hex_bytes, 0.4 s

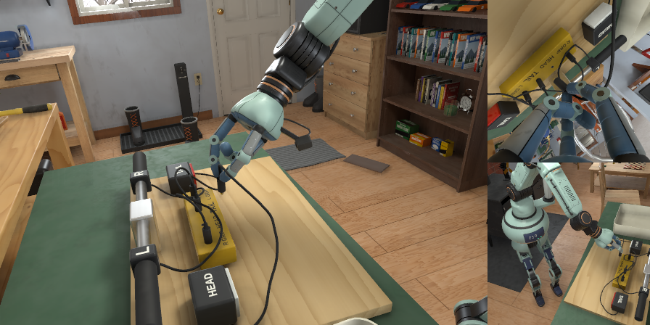R -58 292 551, -59 69 -42, -49 -72 -49, 14, tips 0 29 102, 8 0 144, -9 1 144. Base. Camera 440, -3 45 89, 100 8 0

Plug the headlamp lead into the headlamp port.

7DA6DF96869A7E194EFFF800800800800800800800800800800800800
